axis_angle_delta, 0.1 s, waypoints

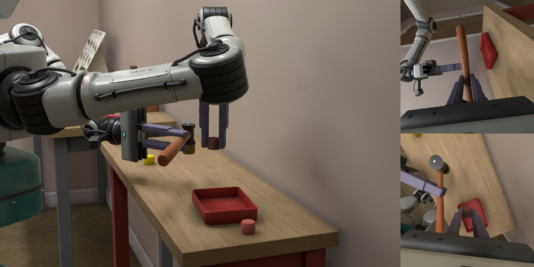R 430 -318 137, 0 1 -100, 40 -91 -1, 27. L 440 -218 123, 12 -99 0, 0 0 -100, 21. Base. Camera -563 -1092 442, 76 62 -22, 63 -77 0

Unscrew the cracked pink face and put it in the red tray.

right position: -2.3 -3.7 -5.9; rotation: -0.06 0.02 -1.00 5.1; gripper: 0.0
left position: 0.0 0.0 0.0; rotation: 0.33 0.83 0.45 0.7; gripper: 0.0
base: 0.0 0.0 0.0
